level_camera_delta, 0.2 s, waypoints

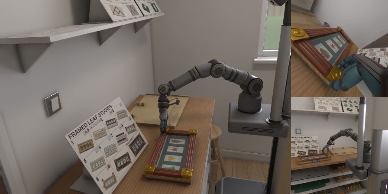R 60 647 1166, 0 100 0, -25 0 -97, 39, tips 13 13 104, 17 64 105, 3 65 105. Base. Camera 702, -3 36 93, 100 7 0

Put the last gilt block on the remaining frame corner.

R500500500500500500487t500500500 B500500500
